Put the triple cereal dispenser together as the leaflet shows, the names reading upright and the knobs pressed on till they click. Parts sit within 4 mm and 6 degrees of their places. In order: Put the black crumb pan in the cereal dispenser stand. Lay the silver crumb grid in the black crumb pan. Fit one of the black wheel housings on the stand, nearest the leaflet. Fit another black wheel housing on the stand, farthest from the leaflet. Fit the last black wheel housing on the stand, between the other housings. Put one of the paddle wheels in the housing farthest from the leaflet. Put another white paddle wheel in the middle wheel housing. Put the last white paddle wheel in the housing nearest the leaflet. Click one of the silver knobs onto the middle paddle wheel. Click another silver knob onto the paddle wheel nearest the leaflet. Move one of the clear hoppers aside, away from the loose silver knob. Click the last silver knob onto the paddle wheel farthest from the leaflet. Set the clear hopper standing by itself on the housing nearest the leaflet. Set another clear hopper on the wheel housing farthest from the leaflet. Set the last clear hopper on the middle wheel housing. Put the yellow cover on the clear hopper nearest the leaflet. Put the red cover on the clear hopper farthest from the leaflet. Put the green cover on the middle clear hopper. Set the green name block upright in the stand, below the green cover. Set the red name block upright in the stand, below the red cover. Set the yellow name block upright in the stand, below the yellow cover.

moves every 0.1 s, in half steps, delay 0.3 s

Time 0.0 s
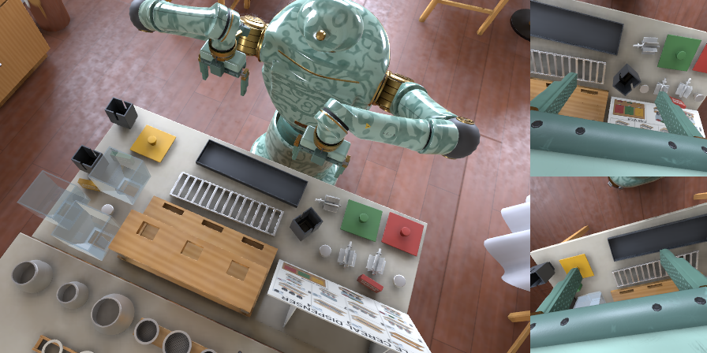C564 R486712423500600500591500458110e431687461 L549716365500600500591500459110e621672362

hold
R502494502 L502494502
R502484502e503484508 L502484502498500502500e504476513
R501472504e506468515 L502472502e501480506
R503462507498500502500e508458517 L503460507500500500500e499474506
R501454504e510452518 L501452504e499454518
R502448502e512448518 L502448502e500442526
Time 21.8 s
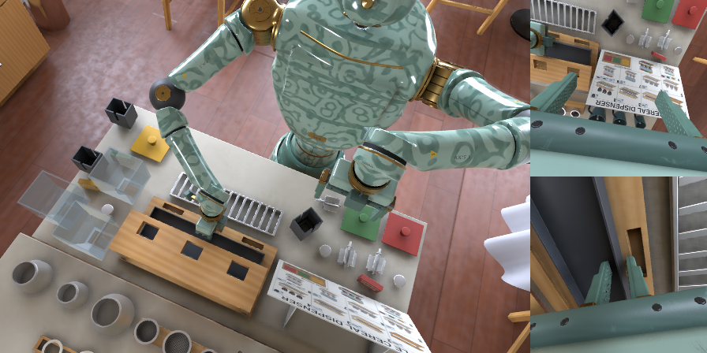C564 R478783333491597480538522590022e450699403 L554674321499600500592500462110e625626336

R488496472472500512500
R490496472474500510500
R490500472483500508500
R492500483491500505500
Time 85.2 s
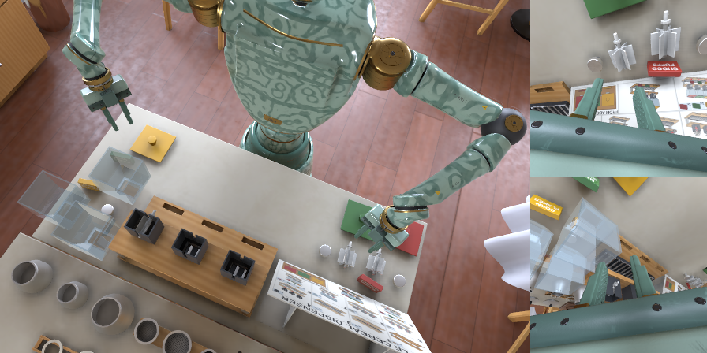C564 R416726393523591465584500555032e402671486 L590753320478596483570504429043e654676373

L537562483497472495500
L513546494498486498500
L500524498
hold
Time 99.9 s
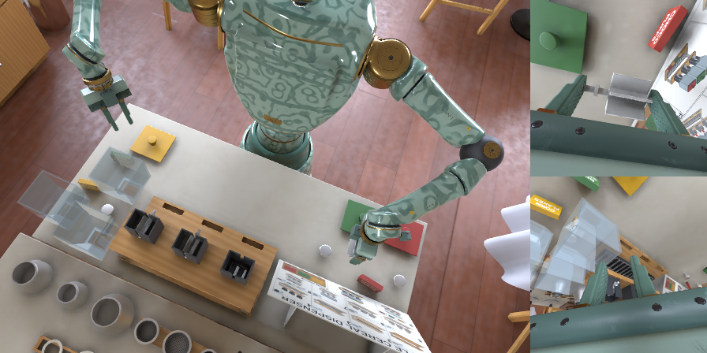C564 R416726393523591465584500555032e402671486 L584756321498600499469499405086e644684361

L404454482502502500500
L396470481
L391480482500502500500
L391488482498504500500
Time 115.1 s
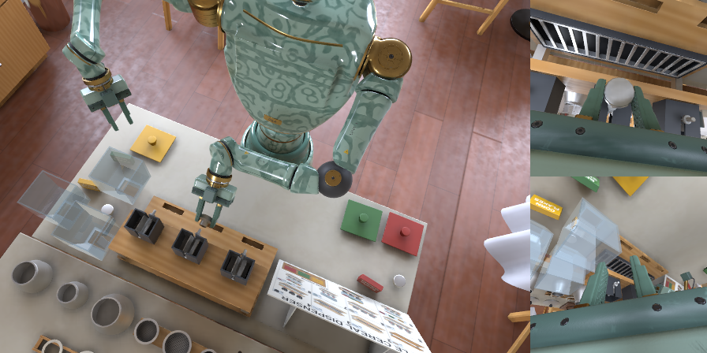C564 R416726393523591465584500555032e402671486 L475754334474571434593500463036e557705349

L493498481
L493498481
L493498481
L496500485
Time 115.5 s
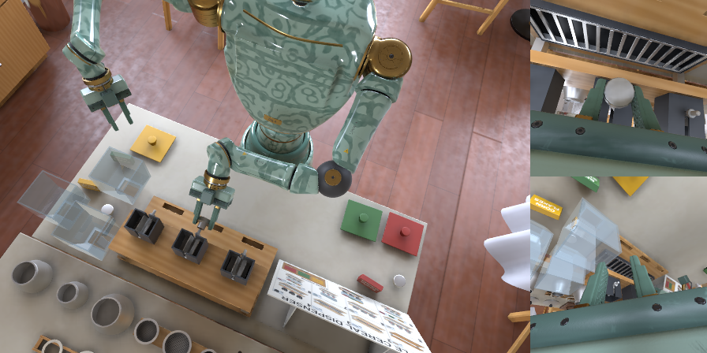C564 R416726393523591465584500555032e402671486 L473752331475570434593500464036e557703348

hold
L500498500
Le498492498
hold
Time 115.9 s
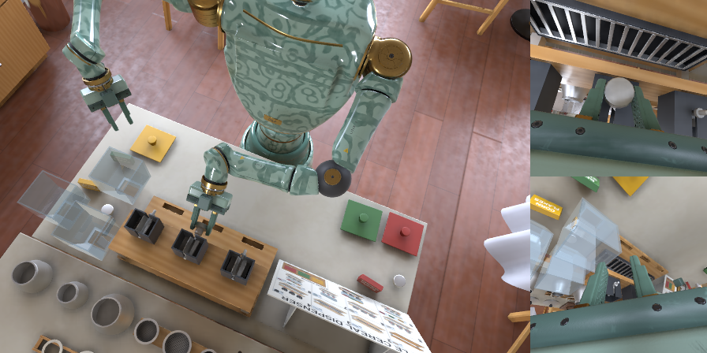C564 R416726393523591465584500555032e402671486 L472752327474570434593500464036e556702348

hold
hold
L501500496
L499500494
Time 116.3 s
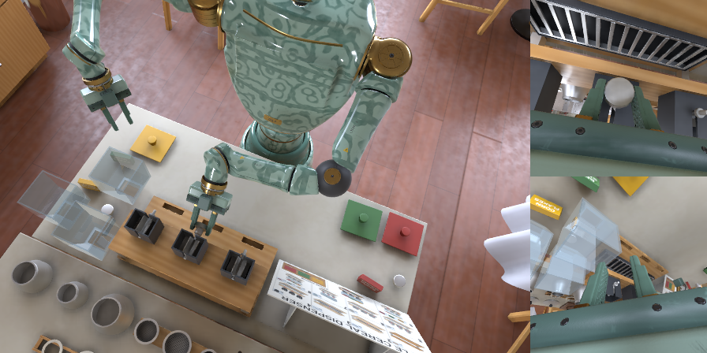C564 R416726393523591465584500555032e402671486 L472752328474570434593500464036e556701348

hold
hold
hold
L497502492
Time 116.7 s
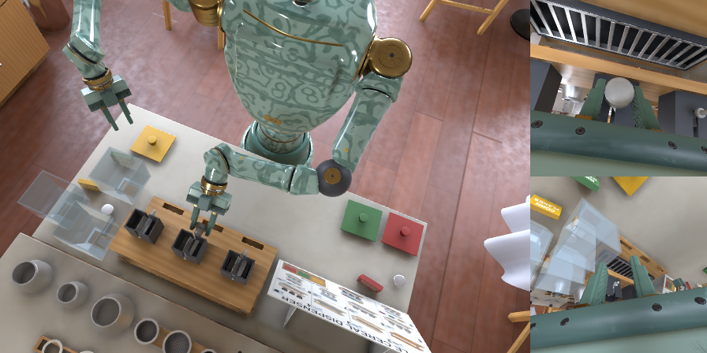C564 R416726394523591465584500555032e402671486 L472752327474570434593500463036e556701348

L496504487
L495506481
L495506479
L495508479
hold
L499506490
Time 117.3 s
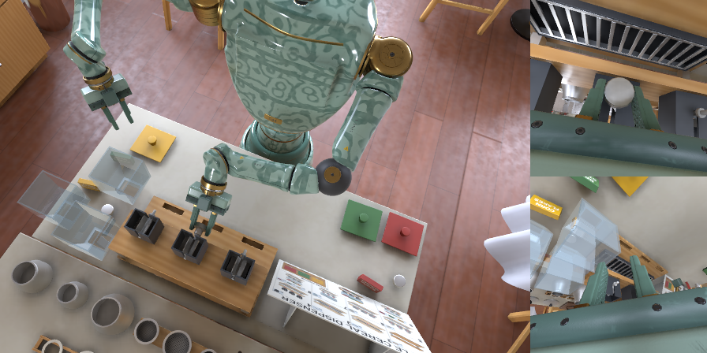C564 R416726394523591465584500555032e402671486 L472752327474571434593500463036e555701348

L504504499
L507500509
L508498515
L506498513
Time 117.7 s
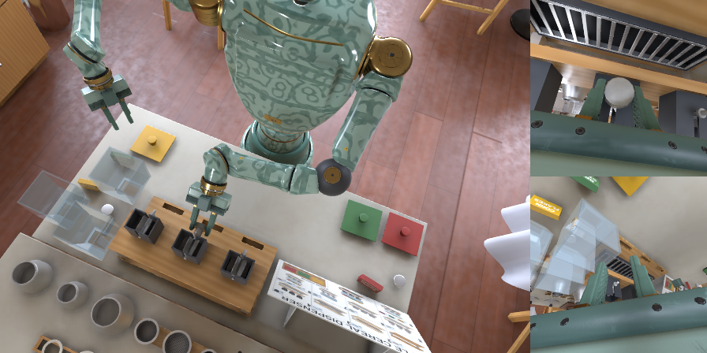C564 R416726394523591465584500555032e402671486 L472752327474570434593500463036e556702348

hold
hold
L502500502
L500502498502498500520
L498500498
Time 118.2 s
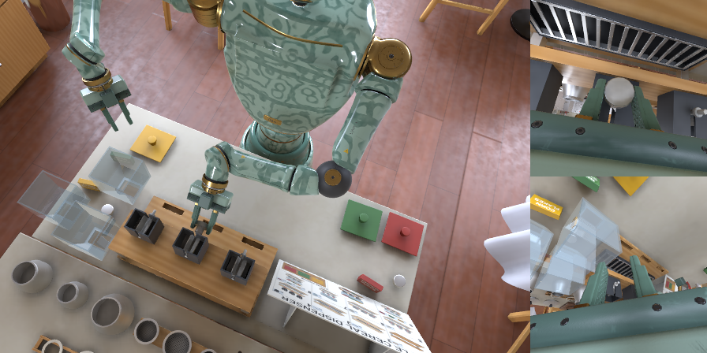C564 R416726393523591465584500555032e402671486 L472751328474570433593500463036e556702348

hold
hold
L502500500
hold
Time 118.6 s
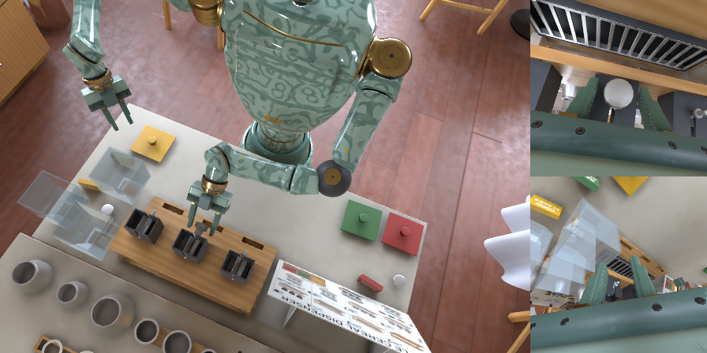C564 R416726393523591465584500555032e402671486 L472752328474570434593500464056e556702348

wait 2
L508480517e503490494
L513460532
L514442530
L517436519501496504500
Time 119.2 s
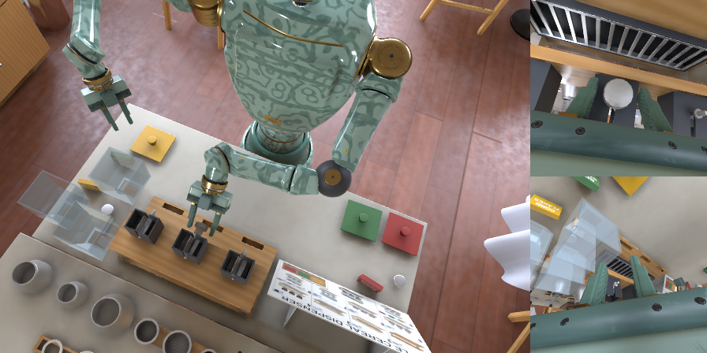C564 R416726393523591465584500555032e402671486 L473751328475570434593500464056e556702348

L546454501504490511500e542488478
L579480483508482517500e577500471
L603502473514470530500e606518477
L616516471518460541500e625530488
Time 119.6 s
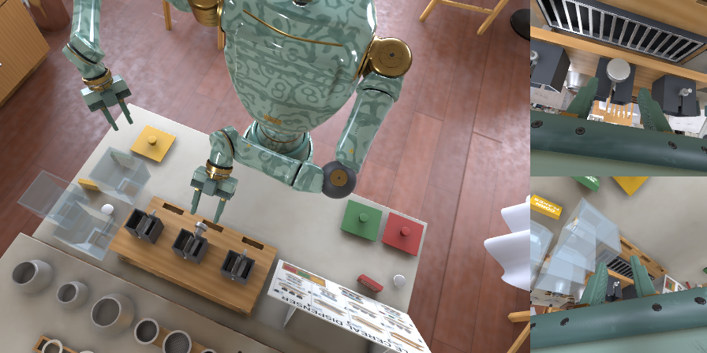C564 R416726393523591465584500555032e402671486 L477739334473570434594503466056e558700346

L618522471522454546500e633530501
L615526473523452548500e635532516
L613526472523450548500e638548541
L613528472521452548500e634562566
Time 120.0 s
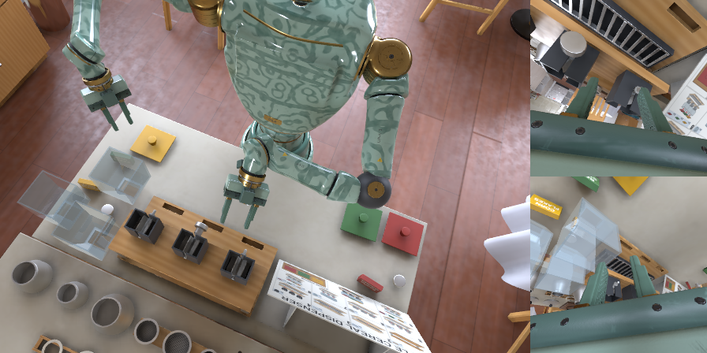C564 R416726393523591465584500555032e402671486 L496740329472571435596525485056e580702342

L615528473522452546500e631554582
L617528473524452546500e622538591
L616526471524452546500e613522596
L616526471524452546500e601508596
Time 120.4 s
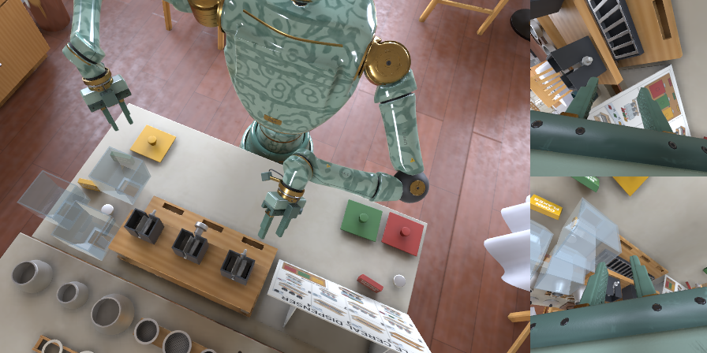C564 R416726393523591465584500555032e402671486 L524746323468571437574560530056e610712350

L613526472524452546500e587498594
L613528474526452544500e571496593
L613528472526452544500e553502595
L615526473526452544500e534514596
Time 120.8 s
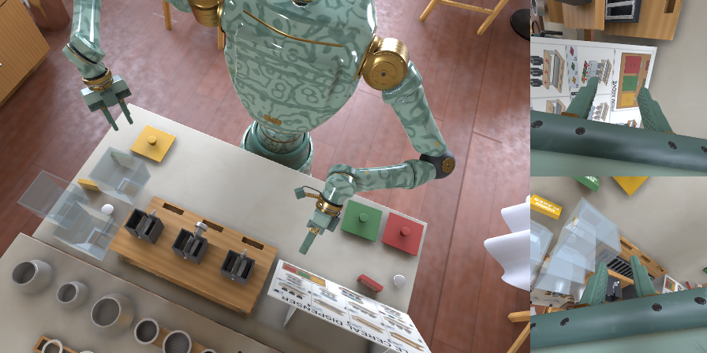C564 R416726393523591465584500555032e402671486 L549752317465571439533570563056e634717370

L615526473528452543500e511530593
L615528473528450543500e492538582
L613530474528450543500e495522558
L613530476530452543500e507498531
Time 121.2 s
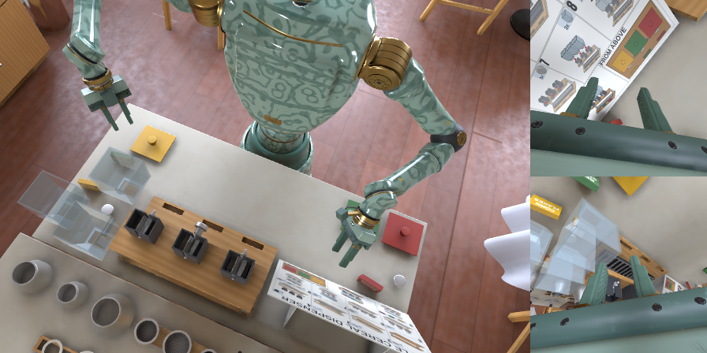C564 R416726393523591465584500555032e402671486 L573758311461571441484558580056e647717391

L613530474530452541500
L613530472527456536500
L607534475522466530500
L596538478515476520500
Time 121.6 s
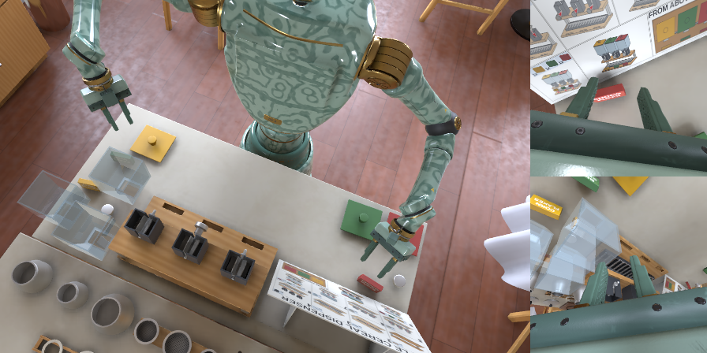C564 R416726393523591465584500555032e402671486 L598764305459571443440526576056e647721404

L565542485508486511500
L531540493503494505500
L508526499
hold
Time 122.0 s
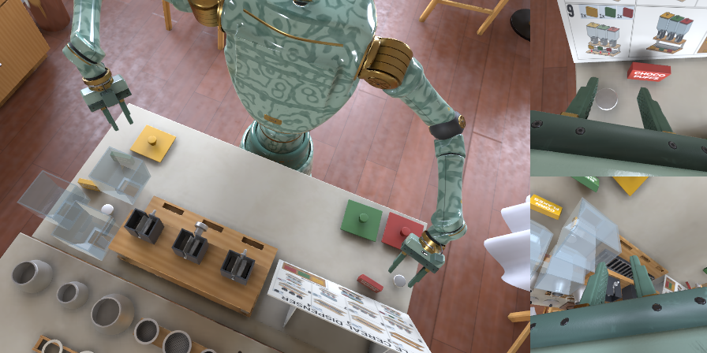C564 R416726393523591465584500555032e402671486 L620772299457570444421501562056e649719402

hold
L500500500
hold
L500502500
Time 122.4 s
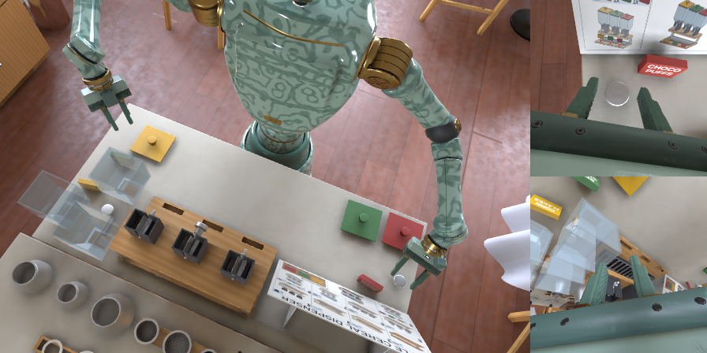C564 R416726393523591465584500555032e402671486 L622776299457570444421500561056e647721401

L496514497
L493528495498498502500
L495536495
L498534500500500502500
L500518502
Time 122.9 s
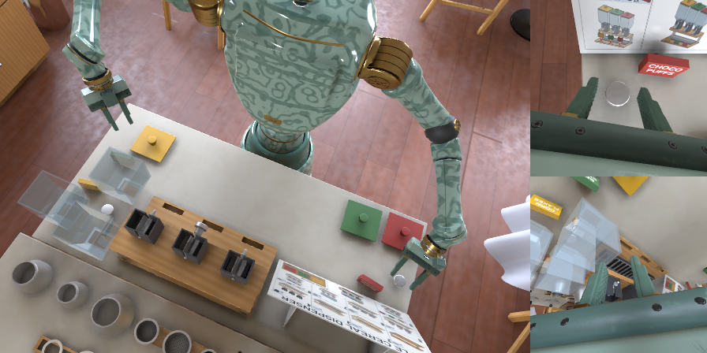C564 R416726393523591465584500555032e402671486 L622778298457570444420500561056e646722400

L500506502
hold
L500500500500500500460
L500498500500500500460
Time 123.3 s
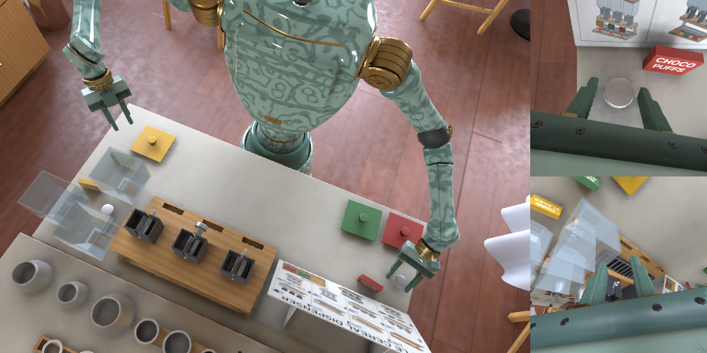C564 R416726393523591465584500555032e402671486 L621784298456569443420499560056e642725399

L500498500500500500460
L500500500500500500490
L500500500500500500490
L500500500500500500490
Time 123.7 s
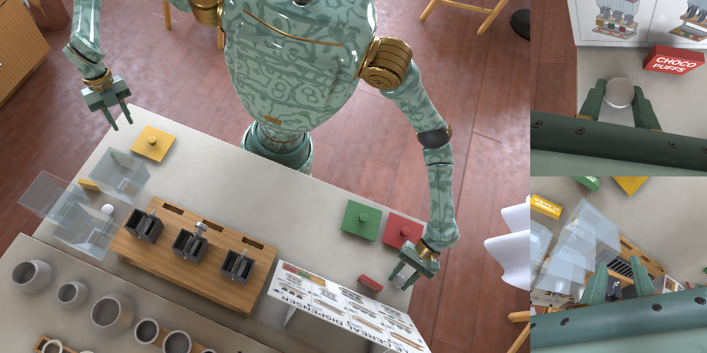C564 R416726393523591465584500555032e402671486 L621784298456569443420499560036e642725399

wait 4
L500472500
L498442502498500498500
L485428504495508493500
L467428507490516486500
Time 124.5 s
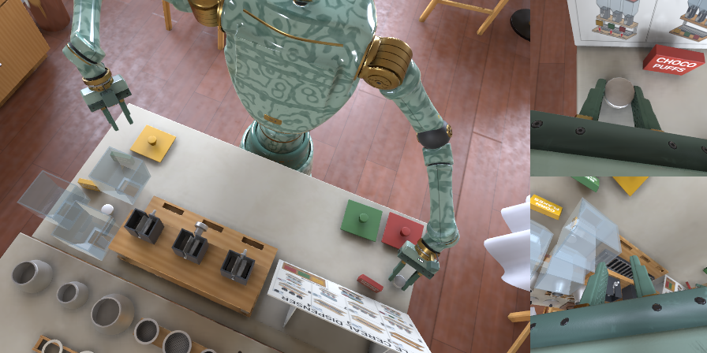C564 R416726393523591465584500555032e402671486 L621784298456569443420499560036e642726399

L439446513481528475500
L418470520475540466500
L412484521471546461500
L412488521472546459500
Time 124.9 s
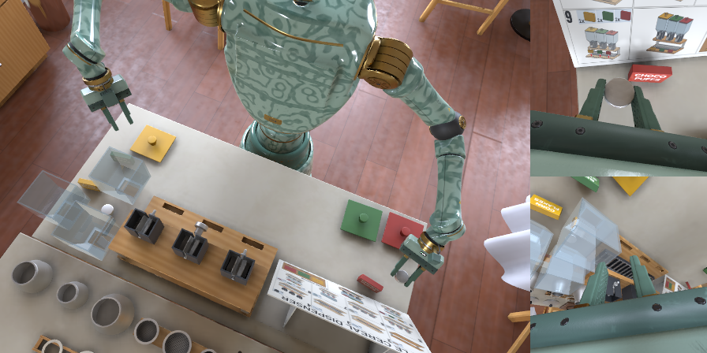C564 R416726393523591465584500555032e402671486 L616769299458570442426510566036e649718402

L412490521472546457500
L414492522472548457500
L414492522472548457500
L416492522472546455500
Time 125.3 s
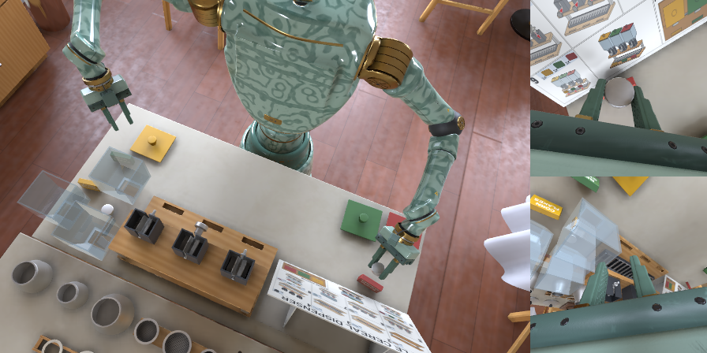C564 R416726393523591465584500555032e402671486 L597765304460570441459544580036e649719403

L416492522472546455500
L416492522474546456500
L416492522476548456500
L414492522476548456500
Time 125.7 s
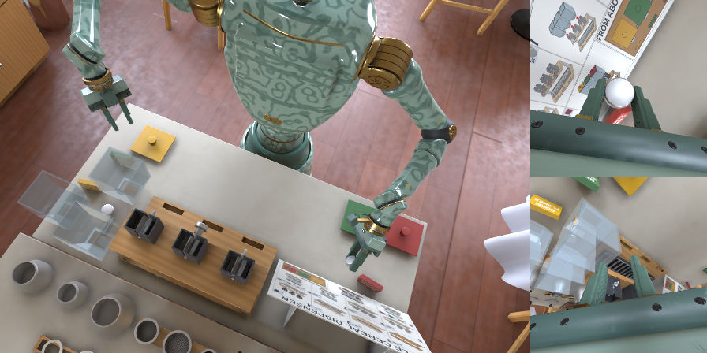C564 R416726393523591465584500555032e402671486 L580764308463570439501566575036e644723400

L414494524476546456500
L416494524476546456500
L416492522476546454500
L416492522478546454500
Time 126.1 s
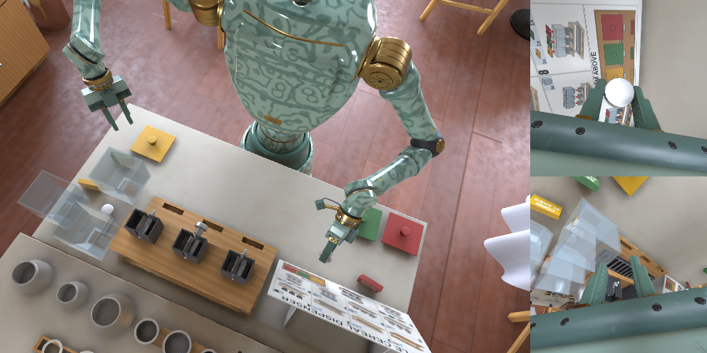C564 R416726393523591465584500555032e402671486 L559763313467571438555568548036e637728392

L416492522480546455500e438516454
L414492522478548454500e432512454
L414492522478548454500e425512459
L414492520480544455500e421508462
